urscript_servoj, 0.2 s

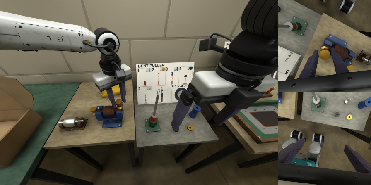R joints 117 56 -83 134 -59 100 -99, 280 -200 213, 0 0 -100, 0 -100 0, 128. L joints 117 16 -113 91 -64 77 99, 458 48 137, 0 0 -100, -53 85 0, 40. Torso joints 321. Base. Camera 152 -10 475, 73 -9 -68, -12 -99 0
servoj([2.0338, 0.9816, -1.4557, 2.3380, -1.0319, 1.7383, -1.7230]) # right
rq_move(0) # right
servoj([2.0453, 0.2817, -1.9675, 1.5881, -1.1101, 1.3358, 1.7226]) # left
rq_move(175) # left
set_torso([0.321])
set_base([0.000, 0.000, 0.0000])

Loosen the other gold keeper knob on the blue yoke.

servoj([1.9928, 0.3010, -1.8974, 1.5865, -1.1675, 1.3860, 1.2306]) # left
set_base([0.000, 0.000, 0.0002])
